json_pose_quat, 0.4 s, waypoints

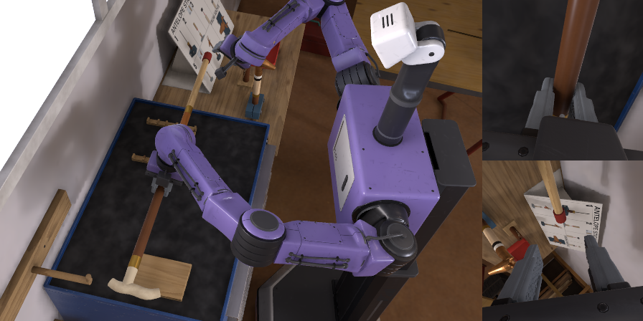R 432 -396 236, 35 -65 -68, 80 -18 58, 50. L 585 -1 107, 23 -1 -97, 96 -17 23, 22. Base. Camera 428 750 1237, -4 -60 -80, -100 -1 6
{"right": {"position": [0.432, -0.396, 0.236], "rotation": [0.399, 0.766, 0.502, -0.033], "gripper": 0.050}, "left": {"position": [0.585, -0.001, 0.107], "rotation": [0.078, 0.761, 0.639, 0.085], "gripper": 0.022}, "base": [0.000, 0.000, 0.000]}

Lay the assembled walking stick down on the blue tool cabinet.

{"right": {"position": [0.431, -0.397, 0.236]}, "left": {"position": [0.572, -0.052, 0.061], "rotation": [-0.004, 0.766, 0.643, 0.006], "gripper": 0.000}}
